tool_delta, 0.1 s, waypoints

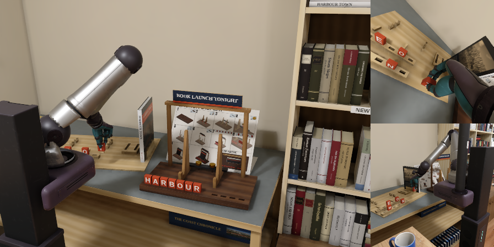R -393 670 1502, 0 100 1, 20 -1 98, 11, tips 15 35 124, 24 60 125, 6 61 125, -10 42 56, -22 41 51. Base. Camera 802, 0 36 93, 100 1 0

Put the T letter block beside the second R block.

R385468498501500503489t502520493i499491496m499491496r499499501l500500500 B500500500
